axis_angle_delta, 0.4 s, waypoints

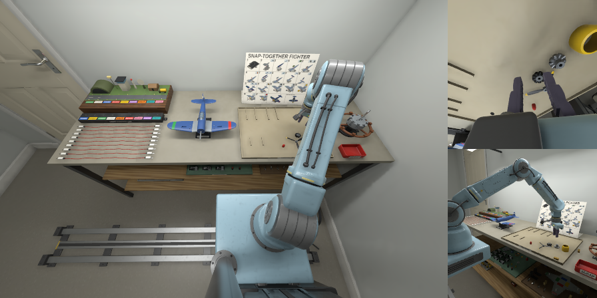R 602 -266 75, -1 -2 -100, -65 -76 3, 32. Base. Camera 9 184 722, 53 0 -85, -1 -100 0

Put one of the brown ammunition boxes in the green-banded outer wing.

position: 0.6 -10.1 -1.3; rotation: 0.01 -0.03 -1.00 25.9
base: 0.0 0.0 0.0
